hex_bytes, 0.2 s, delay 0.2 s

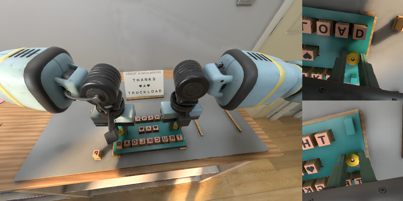R 87 360 204, 0 100 0, 99 0 12, 22. L -105 358 186, -1 100 0, -100 -1 -1, 22. Base. Head 0 47. Camera 1223, 0 73 68, 100 0 0

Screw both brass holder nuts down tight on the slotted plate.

7FE7FB8008017FED58FFF7FF7FA7FF8097E8D56FFF800800800800800
